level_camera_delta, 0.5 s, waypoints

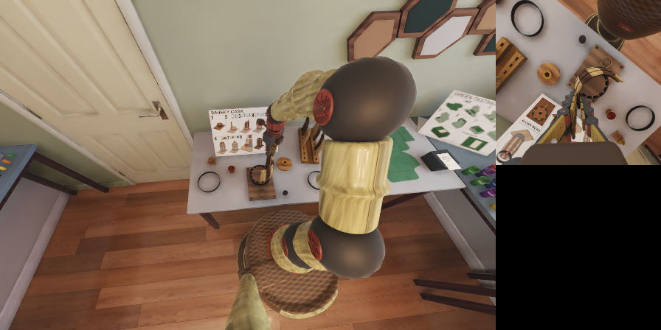R 113 717 486, 0 100 2, -72 1 -70, 6. Base. Camera 946, 0 87 50, 100 0 0

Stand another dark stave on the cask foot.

R501529490498500500494 B500500500
